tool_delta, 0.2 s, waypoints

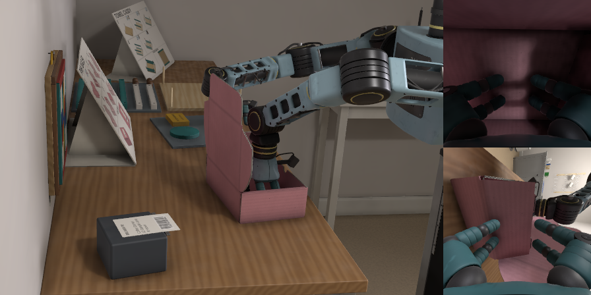R 73 536 1591, 31 38 -87, 13 -92 -36, 48, tips 19 -32 118, 19 32 118, -19 32 118, -19 -40 126. L 127 665 1436, 0 100 0, 33 0 -94, 35, tips 19 25 110, 19 -25 110, -19 -25 110, -19 25 110. Base. Camera 661, 2 34 94, 100 -6 0

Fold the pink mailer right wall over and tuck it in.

R499472519512500500478t500507499i500488496m500488496r500520488 L501501509500500500506t500503503i500494503m500495503r500503503 B500500500
